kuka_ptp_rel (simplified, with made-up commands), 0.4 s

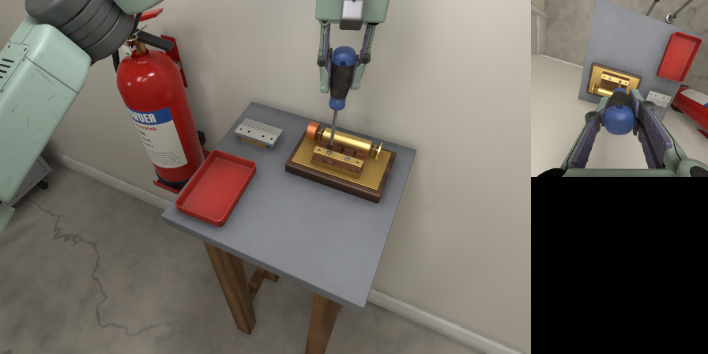R joints 16 110 75 70 75 110 95, 562 -463 231, 0 0 -100, 12 99 0, 31. Torso joints 616. Base. Camera 116 -397 547, 62 8 -78, 7 -100 -5

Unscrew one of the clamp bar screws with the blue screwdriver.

PTP_REL {A1 0.29, A2 -1.61, A3 -1.66, A4 0.42, A5 1.88, A6 1.08, A7 31.75}
GRIP(21.5)
